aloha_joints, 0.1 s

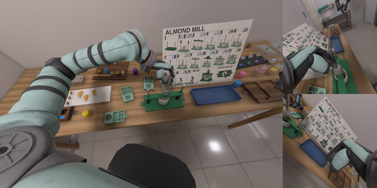R joints 103 109 -74 128 119 -69 42, 442 -298 232, -2 -1 -100, 92 39 -2, 0, tips 18 37 68, 14 41 104, 5 37 62. L joints 75 54 -48 119 104 -73 59, 439 16 157, -26 -28 -92, -69 72 -2, 3, tips 14 -37 99, 18 -51 103, 5 -53 102. Torso joints 185. Base. Head 17 46. Camera 171 23 470, 51 21 -84, 29 -96 -6
[1.314, 0.946, -0.833, 2.084, 1.807, -1.276, 1.038, 0.03, 0.014, -0.037, 0.099, 0.018, -0.051, 0.103, 0.005, -0.053, 0.102, 1.791, 1.900, -1.296, 2.229, 2.083, -1.208, 0.728, 0.00, 0.018, 0.037, 0.068, 0.014, 0.041, 0.104, 0.005, 0.037, 0.062, 0.185, 0.000, 0.000, 0.000, 0.299, 0.799]

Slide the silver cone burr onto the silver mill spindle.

[1.245, 0.927, -0.850, 2.083, 1.733, -1.236, 1.006, 0.00, 0.015, -0.051, 0.094, 0.018, -0.042, 0.101, 0.005, -0.044, 0.100, 1.791, 1.900, -1.296, 2.228, 2.083, -1.208, 0.728, 0.00, 0.019, 0.038, 0.068, 0.014, 0.041, 0.104, 0.005, 0.037, 0.062, 0.185, 0.000, 0.000, 0.000, 0.299, 0.799]
